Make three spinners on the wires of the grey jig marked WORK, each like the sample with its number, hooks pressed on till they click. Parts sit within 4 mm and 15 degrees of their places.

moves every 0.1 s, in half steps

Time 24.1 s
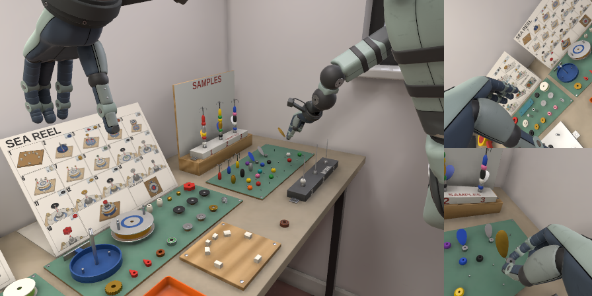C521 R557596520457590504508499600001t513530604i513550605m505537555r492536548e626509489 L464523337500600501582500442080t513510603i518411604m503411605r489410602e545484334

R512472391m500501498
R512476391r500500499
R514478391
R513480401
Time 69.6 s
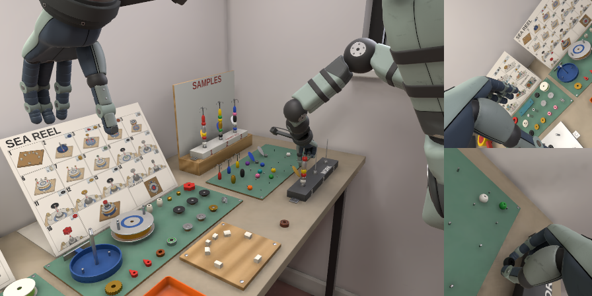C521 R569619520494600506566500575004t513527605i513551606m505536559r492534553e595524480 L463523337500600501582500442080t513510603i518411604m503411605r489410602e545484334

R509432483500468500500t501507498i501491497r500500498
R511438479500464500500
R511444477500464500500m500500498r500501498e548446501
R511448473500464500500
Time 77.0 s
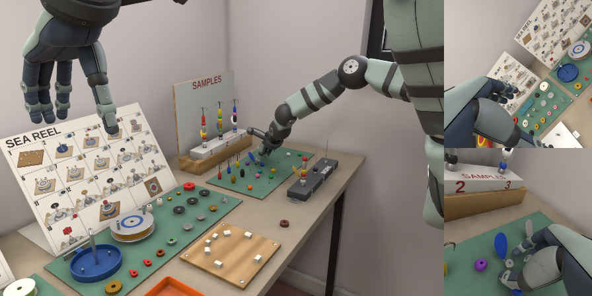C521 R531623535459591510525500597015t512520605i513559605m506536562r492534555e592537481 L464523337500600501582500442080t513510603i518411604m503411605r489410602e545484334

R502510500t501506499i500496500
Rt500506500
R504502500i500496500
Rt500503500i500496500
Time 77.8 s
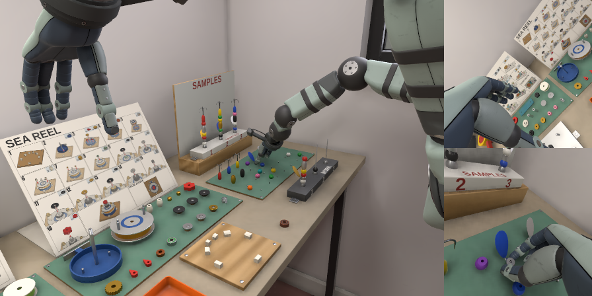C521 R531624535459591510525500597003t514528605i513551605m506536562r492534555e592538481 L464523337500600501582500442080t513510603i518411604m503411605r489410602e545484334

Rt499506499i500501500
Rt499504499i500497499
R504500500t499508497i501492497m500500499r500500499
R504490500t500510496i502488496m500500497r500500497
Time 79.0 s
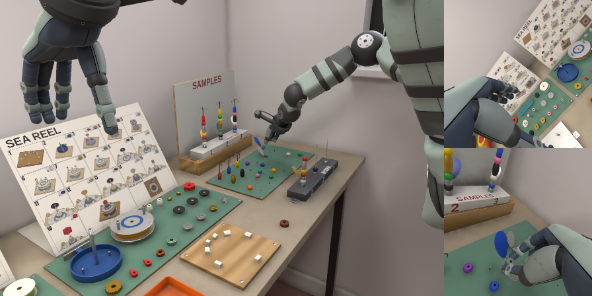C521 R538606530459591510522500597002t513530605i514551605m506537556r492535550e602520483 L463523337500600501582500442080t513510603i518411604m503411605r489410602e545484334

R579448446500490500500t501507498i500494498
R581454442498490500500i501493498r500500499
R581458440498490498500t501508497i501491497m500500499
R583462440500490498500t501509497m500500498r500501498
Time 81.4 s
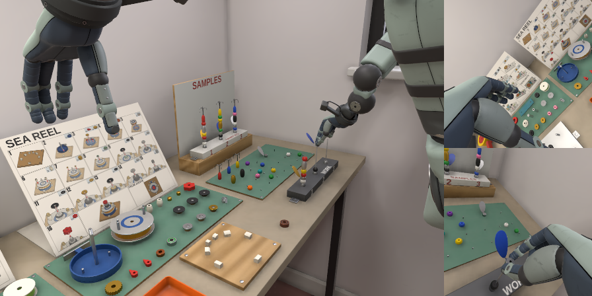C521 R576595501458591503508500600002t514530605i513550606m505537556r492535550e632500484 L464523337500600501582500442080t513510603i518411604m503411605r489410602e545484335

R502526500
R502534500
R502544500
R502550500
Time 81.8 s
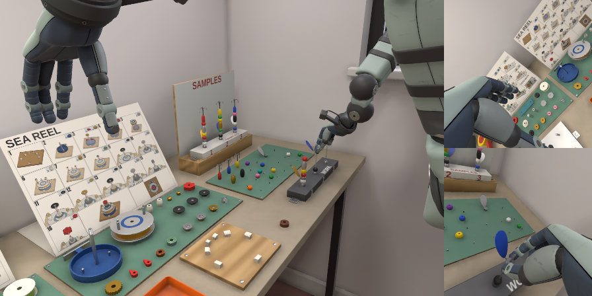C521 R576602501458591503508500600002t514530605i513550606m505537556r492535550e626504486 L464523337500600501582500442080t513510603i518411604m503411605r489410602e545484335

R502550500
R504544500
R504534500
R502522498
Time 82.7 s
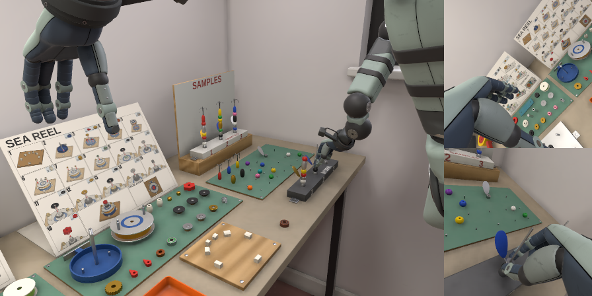C521 R576613501458591503508500600002t514529605i513550606m505537556r492535550e619512489 L464523337500600501582500442080t513510603i518411604m503411605r489410602e545484335

R502502500t500501500i500499500
Rt500499500i500501500
R502498500
R502486500t500499500i500501500
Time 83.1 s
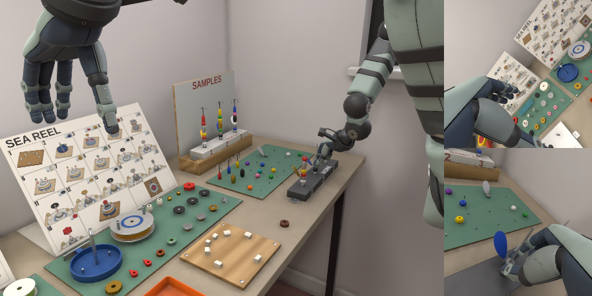C521 R576613501458591503508500600004t514528605i513552606m505537556r492535550e619512489 L464523337500600501582500442080t513510603i518411604m503411605r489410602e545484335

R502468498t500499500i500502500
R502444498t500495500i499505500e536464490
R502424500t500492500i500507500m500500502r500499503e551454485
R504418502t499493500m500501503r500499504e559452479
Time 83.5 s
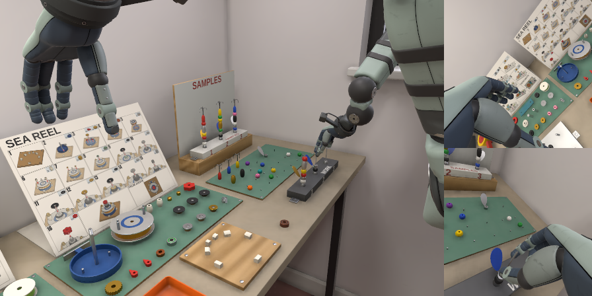C521 R576600501458591503508500600012t513523605i513557606m505537557r492534551e626505487 L464523337500600501582500442080t513510603i518411604m503411605r489410602e545483335

R502422508m500500502r500499504
R501442528i499501499m500500502
R499462552m500500502r500500502
R498492576
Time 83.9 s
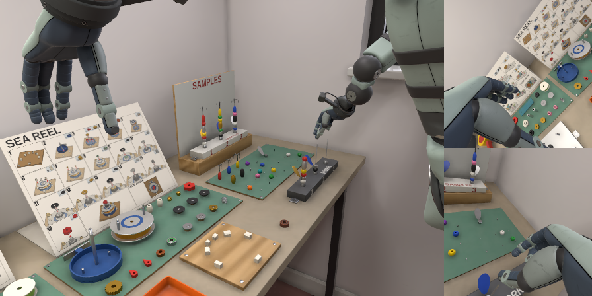C521 R575589509458591503508500600015t513520605i513558605m505538560r492534555e639500485 L464523337500600501582500442080t513510603i518411604m503411605r489410602e545484334

R497516594
R497538600m500500501
R497552598
R499562592
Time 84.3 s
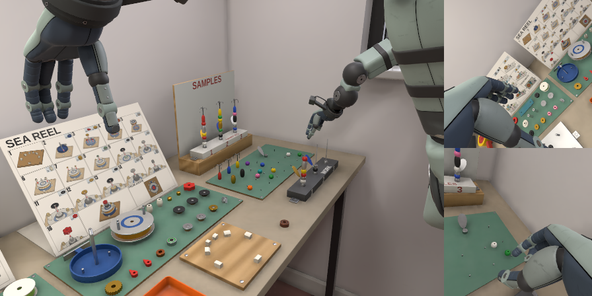C521 R574598530458591503508501600016t513520605i512559605m505538561r492534556e644510492 L464523337500600501582500442080t513510603i518411604m503411605r489410602e545484334

R498568584m500499501
R498574578
R498574570
R497566552m500500501
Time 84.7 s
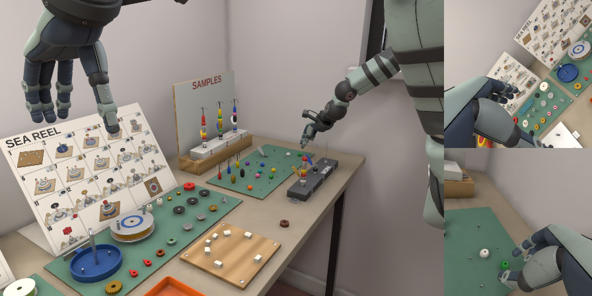C521 R574614547458591503508501600015t513520605i512559605m505537562r492534556e639522498 L464523337500600501582500442080t513510603i518411604m503411605r489410602e545484334

R498558536
R499542518
R500530504502500500500
R500514498
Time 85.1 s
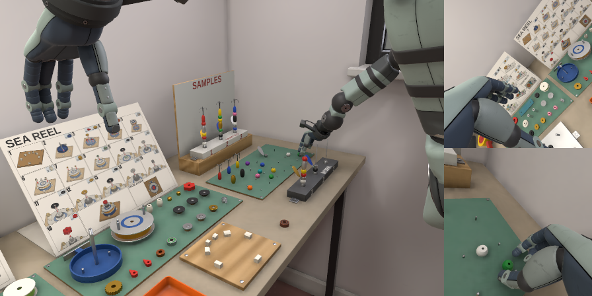C521 R573623550458591503508500600015t513520605i512559605m505537562r492534556e634529499 L464523337500600501582500442080t513510603i518411604m503411605r489410602e545484334

hold
hold
R502500498
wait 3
R500498498
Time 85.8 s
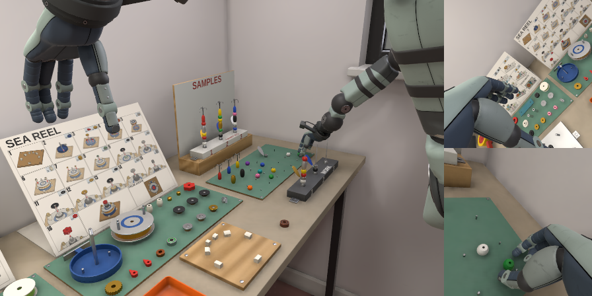C521 R573623550458591504508500600015t513520605i512559605m505537562r492534556e634529499 L464523337500600501582500442080t513510603i518411604m503411605r489410602e545484334

hold
hold
hold
R502504498t500505499i500497500
R504508498t500507499i500496500
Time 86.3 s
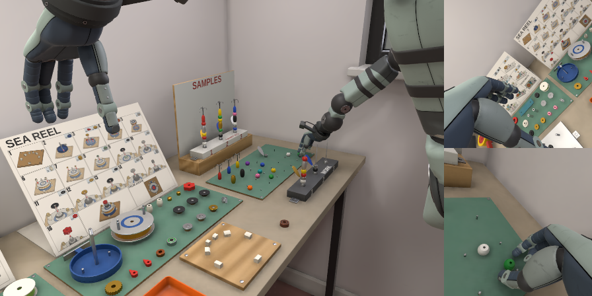C521 R573624550458591504508500600015t513520605i512559605m505537562r492534556e633529500 L464523337500600501582500442080t513510603i518411604m503411605r489410602e545484334

R502506500
Ri500496500
Rt499503500i500496500
R502502500t499503500i500496500
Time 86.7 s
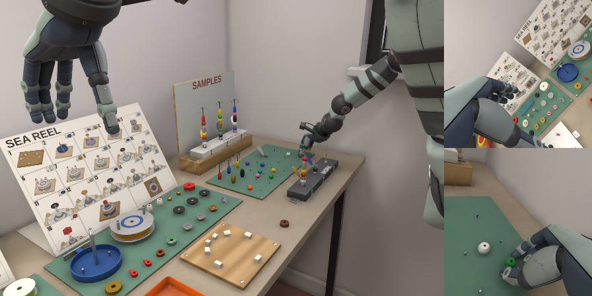C521 R573624550458591504508500600008t514525604i513554605m505537562r492534556e633530500 L464523337500600501582500442080t513510603i518411604m503411605r489410602e545484334

Rt499504500i500496500
Rt499505500i500495500
Rt499502499i500498499
R502500500t500506498i501495498m500500498r500500498
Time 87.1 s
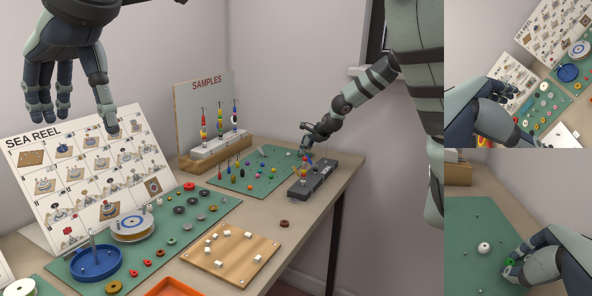C521 R573624550458591504508500600006t513526605i513551606m505537562r492534556e633530500 L464523337500600501582500442080t513510603i518411604m503411605r489410602e545484334

R502486498t500508497i501494497m500500497
R504468492i501494498r500500497
R505450472t500505499i500496499m500500497
R505440448t500504499m500500497r500500498e532462490
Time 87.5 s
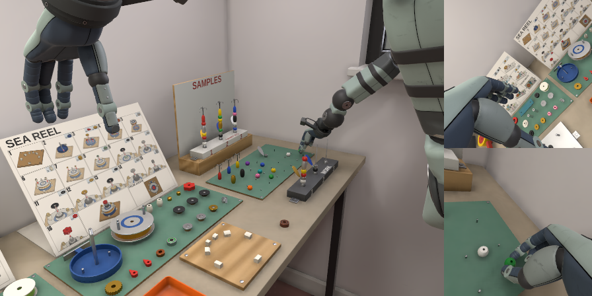C521 R573618548458591504508500600004t513527604i513551605m505537559r492534553e636525499 L464523337500600500582500442080t513510603i518411604m503411605r489410602e545484334

R506436428r500500498
R506436416t501504499r500501498
R505436410
R505438406t501505499i501495499
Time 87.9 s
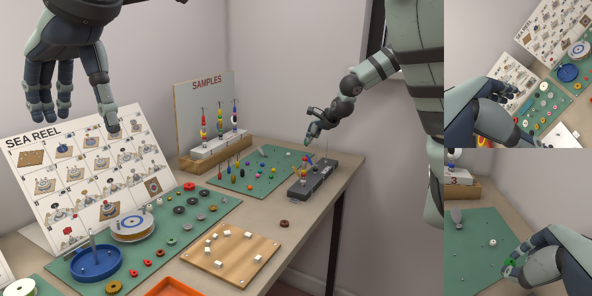C521 R574604531458591504508499600005t513527604i513551605m505537557r492535551e642515495 L464523337500600501582500442080t513510603i518411604m503411605r489410602e545484334

R503440404t501506499i501494499m500500499
R505442406i501493498m500500498r500500499
R505450414498500500500t501507498r500500498
R506460424t501508498i501493498m500500498
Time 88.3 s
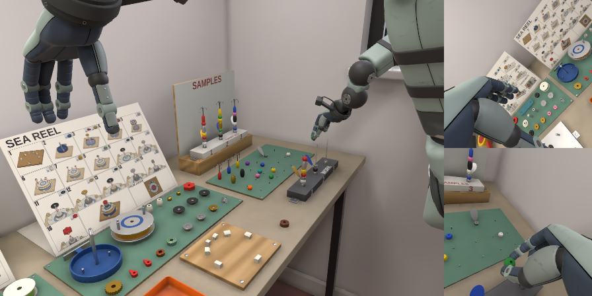C521 R575592511458591504508500600004t513527605i513551605m505537556r492535550e641504488 L464523337500600501582500442080t513510603i518411604m503411605r489410602e545484334

R505472440500500500500
R504486456t501507498i501494498
R503504476t501505499i501494499
R502516492t501504499i500495499m500500501r500500501
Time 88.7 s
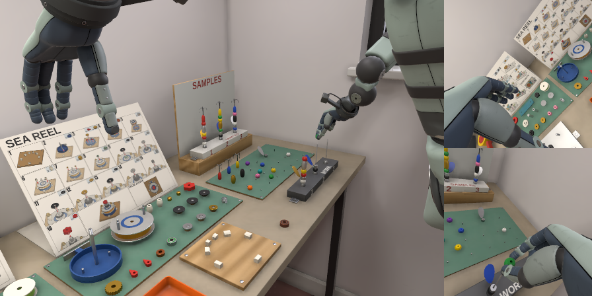C521 R576589501458591504508499600004t513528604i513551605m505537555r492535549e636498482 L464523337500600501582500442080t513510603i518411604m503411605r489410602e545484334

R502516500m500500502
Rr500500502
hold
hold
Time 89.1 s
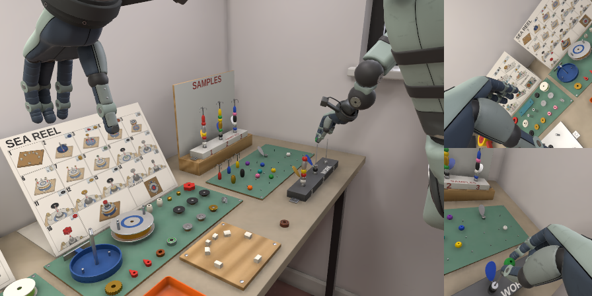C521 R576591501458591504508500600004t513527605i513551606m505537556r492535550e635499483 L464523337500600501582500442080t513510603i518411604m503411605r489410602e545484334

R502502498
R502506498
R502508500
R502508500
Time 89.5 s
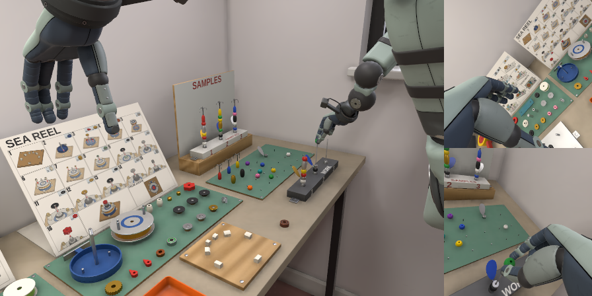C521 R576592501458591504508500600004t513527605i513551606m505537556r492535551e634499483 L464523337500600501582500442080t513510603i518411604m503411605r489410602e545484334

R502508500
R502508500
R502510500
R502514500
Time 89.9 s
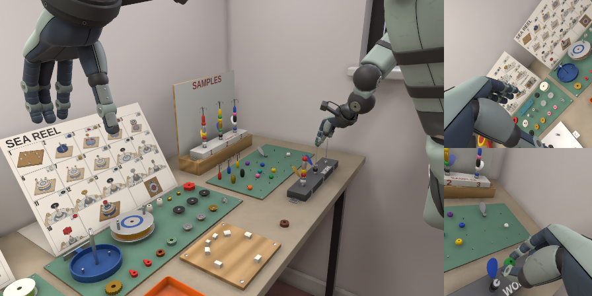C521 R576595501458591504508500600004t513527605i513551606m505537556r492535551e632500484 L464523337500600501582500442080t513510603i518411604m503411605r489410602e545484334

R502522500
R502530500
R502540500
R502544500
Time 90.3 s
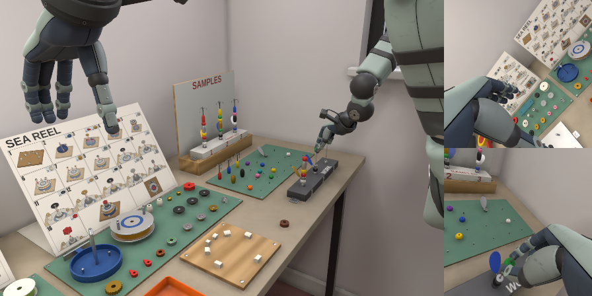C521 R576601501458591504508500600004t513527605i513551606m505537556r492535551e627504486 L464523337500600501582500442080t513510603i518411604m503411605r489410602e545484334

R502542500
R502538500e477532515
R502528498
R504518500
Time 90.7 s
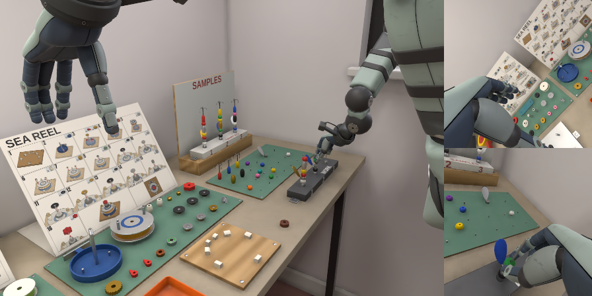C521 R575609501458591504508500600004t513527605i513551606m505537556r492535551e622510489 L464523337500600501582500442080t513510603i518411604m503411605r489410602e545484334

R504510500
hold
hold
hold
R500500500t500502499i500497499
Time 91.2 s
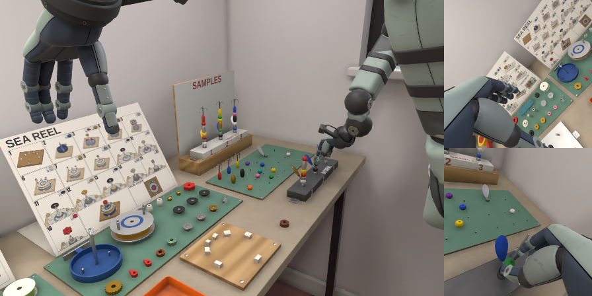C521 R576611501458591504508500600004t513527605i513551606m505537556r492535551e621511489 L464523337500600501582500442080t513510603i518411604m503411605r489410602e545484334

R500502500t501500500i500499500
Rt500499500i500501500
R502498500
R504486498t500499500i500501500
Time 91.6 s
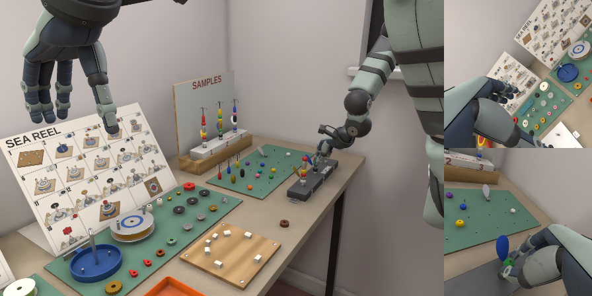C521 R575611501458591504508500600007t514526605i513552606m505537556r492535551e621511489 L464523337500600501582500442080t513510603i518411604m503411605r489410602e545484334

R504472498t500499500i500502500
R498452498t500495500i500505500
R490438499t500495500i500506500m500499503r500499502
R474436497r500499504
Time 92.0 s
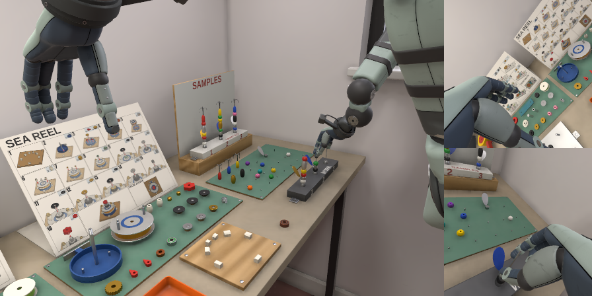C521 R574602501458591504508500600012t513522605i513556606m505537557r492535551e626505486 L464523337500600501582500442080t513510603i518411604m503411605r489410602e545484334

R452444495t499498500m500499503
R426460494m500500503r500500503
R409476493m500500502
R402494493m500500502
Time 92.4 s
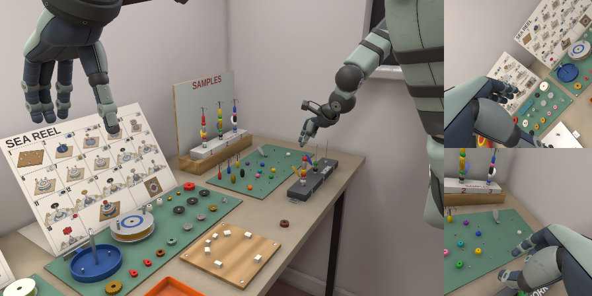C521 R559593500458591504508500600015t513520605i513559606m505536561r492534555e619500479 L464523337500600501582500442080t513510603i518411604m503411605r489410602e545484334

R402508493e421528480
R403520491
R405528491
R406534493
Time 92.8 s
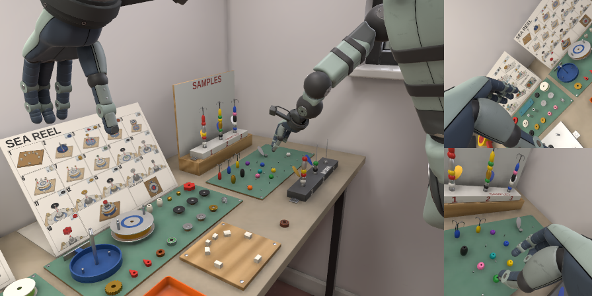C521 R538597498458591503508500600015t513520605i513559606m505536562r492534555e601507474 L464523337500600501582500442080t513510603i518411604m503411605r489410602e545483335

R409540493
R413548493
R418552494
R428552496
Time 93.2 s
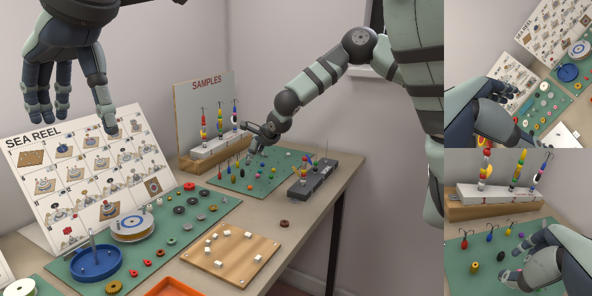C521 R518607497459591503508500600015t513520605i513559606m505536562r492534555e586521467 L464523337500600501582500442080t513510603i518411604m503411605r489410602e545483335

R444550497
R466548498
R484544499
R494534500
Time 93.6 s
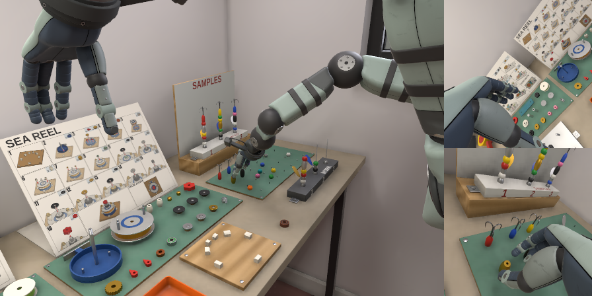C521 R509618496458591503508500600015t513520605i513559606m505536562r492534555e579533462 L464523337500600501582500442080t513510603i518411604m503411605r489410602e545483335

R500524502
R504512500
R504504500
hold
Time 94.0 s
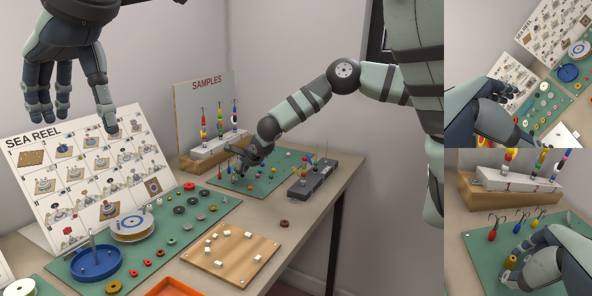C521 R508622496458591504508500600015t513520605i513559606m505536562r492534555e578536462 L464523337500600501582500442080t513510603i518411604m503411605r489410602e545483335

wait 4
R504498502
hold
hold
R504498500
hold
Rt500505500i500494500
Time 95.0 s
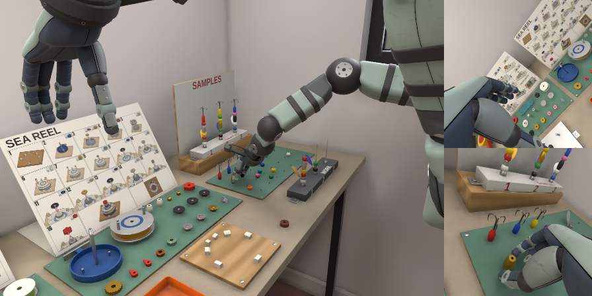C521 R508622496458591504508500600015t513520605i513559606m505536562r492534555e578536462 L464523337500600501582500442080t513510603i518411604m503411605r489410602e545483335

R502502502t500506500i500493500
R502504502t500506500i500492500
R504504500t500505500i501492500
Rt500505500i501492500
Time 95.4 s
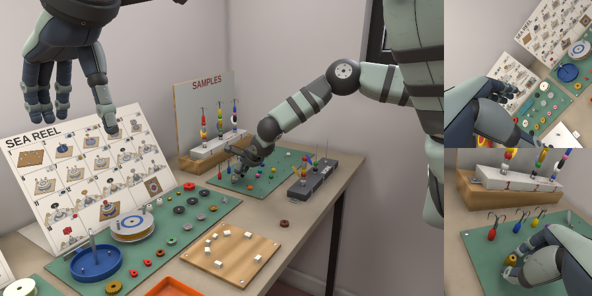C521 R508623496458591504508500600005t513526605i513551607m505536562r492534555e578537462 L464523337500600501582500442080t513510603i518411604m503411605r489410602e545483335

Rt500502499i501495498
Rt500506498i501492497m500501499r500500499
Rt500508497i501491496m500500497r500500497
Rt501510497i501490497
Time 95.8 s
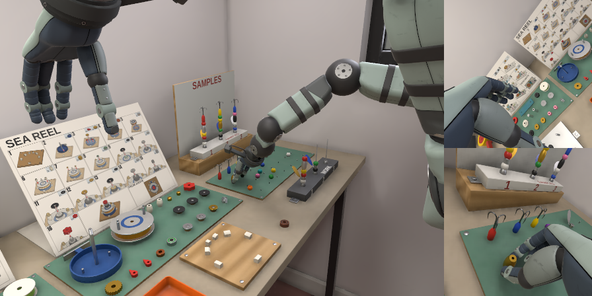C521 R508623496458591504508500600004t512527605i513550606m506537560r492534553e578537462 L464523337500600501582500442080t513510603i518411604m503411605r489410602e545483335

Rm500500497
R502492500t501509498m500500497r500500498
R502484500r500500498
R504476500
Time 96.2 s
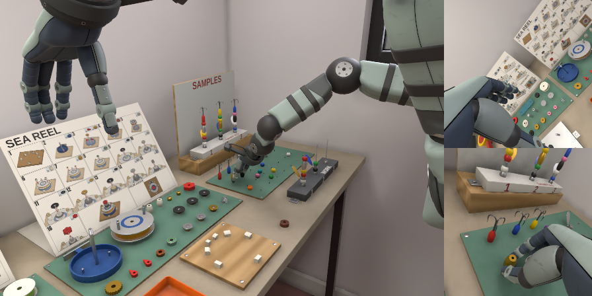C521 R508621496458591504508500600004t512527605i513550606m506537557r492534551e578536462 L464523337500600501582500442080t513510603i518411604m503411605r489410602e545483335

R504470500m500500497r500500498
R508460500
R514450501
R532444504m500501499r500501499
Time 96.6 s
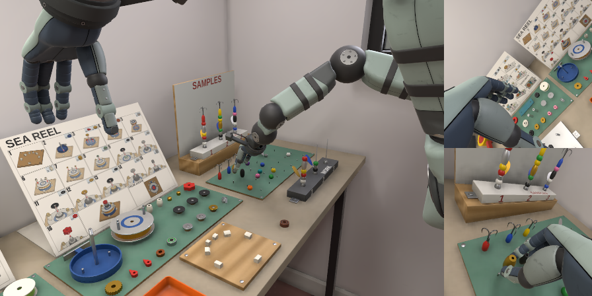C521 R510612496458591504508500600004t512527605i513549606m506537555r492534549e580529463 L463523337500600501582500442080t513510603i518411604m503411605r489410602e545483335

R558444505
R581444508
R593448507
R598456507
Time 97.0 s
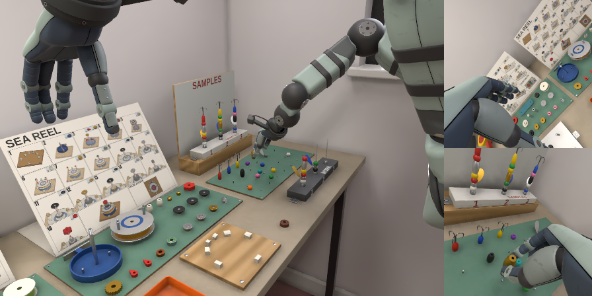C521 R527601498458591504508500600004t512527605i513549606m506538554r492535549e592514470 L464523337500600501582500442080t513510603i518411604m503411605r489410602e545483335

R603460509
R603464509
R605464509
R605468509e590468529
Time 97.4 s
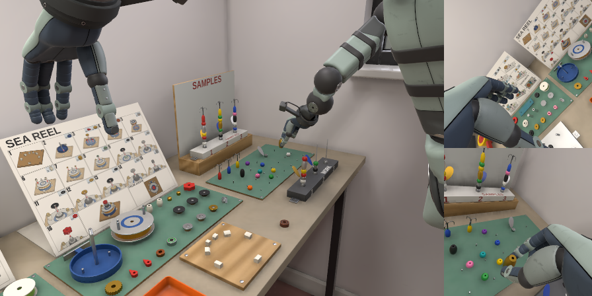C521 R549592499458590504508500600004t512527605i513549606m506538554r492535549e609502476 L464523337500600501582500442080t513510603i518411604m503411605r489410602e545483335

R605470509
R599474509
R589478507
R572486504
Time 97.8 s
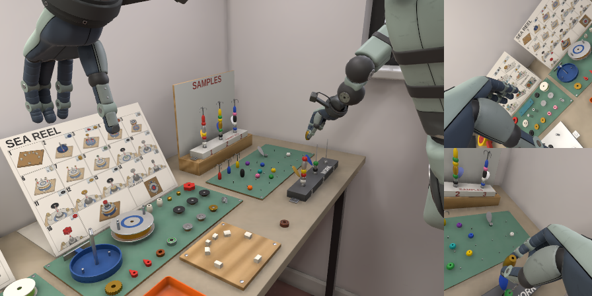C521 R570587501458590504508500600004t512527605i513549606m506538554r492535549e630498481 L464523337500600501582500442080t513510603i518411604m503411605r489410602e545484334

R556494503
R536504502
R518516501
R506516500
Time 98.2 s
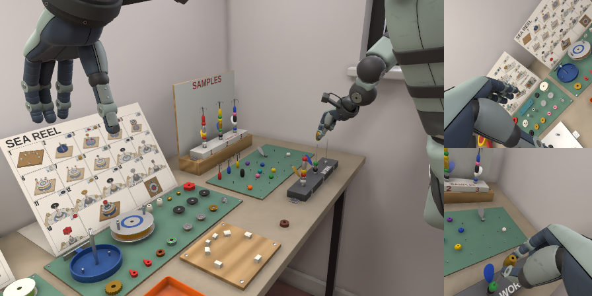C521 R576589501458591504508500600004t512527605i513549606m506538554r492535549e637498483 L464523337500600501582500442080t513510603i518411604m503411605r489410602e545484334

R502508500
hold
hold
R502502500
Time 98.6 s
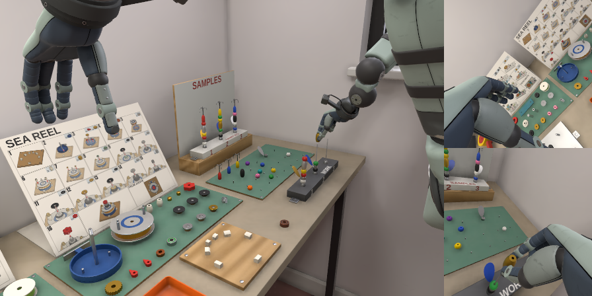C521 R576590501458591504508500600004t512527605i513549606m506538554r492535549e636499483 L464523337500600501582500442080t513510603i518411604m503411605r489410602e545484334

R502506502
R500510502
R500510500
R502508500
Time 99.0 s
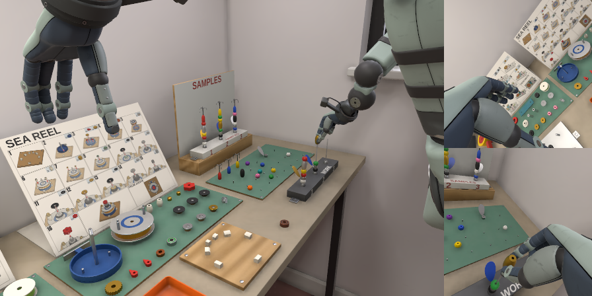C521 R576592501458591504508500600004t512527605i513549606m506538554r492535549e635500484 L464523337500600501582500442080t513510603i518411604m503411605r489410602e545484334

R504508500
R504512500
R502518498
R502528500
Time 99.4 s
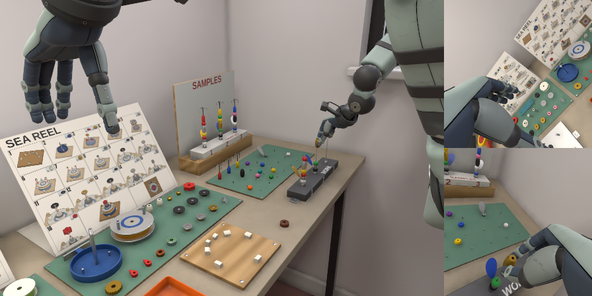C521 R576595501458591504508500600004t512527605i513549606m506538554r492535549e633501485 L464523337500600501582500442080t513510603i518411604m503411605r489410602e545484334

R502536500
R502540500
R502542500e473532517
R502534500
